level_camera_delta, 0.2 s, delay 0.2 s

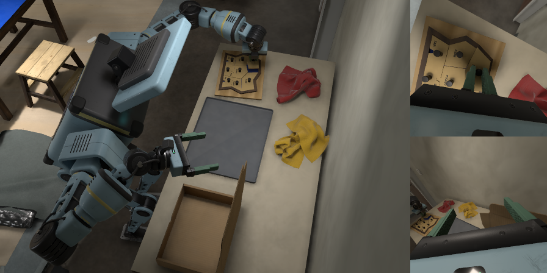R -26 970 632, 93 21 29, 31 -4 -95, 110. L 183 1315 1377, 3 94 35, 100 -1 -8, 15. Base. Camera 2180, -3 82 58, 100 3 0

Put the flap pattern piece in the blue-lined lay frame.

R500500500 L500521499500500500498 B500500500
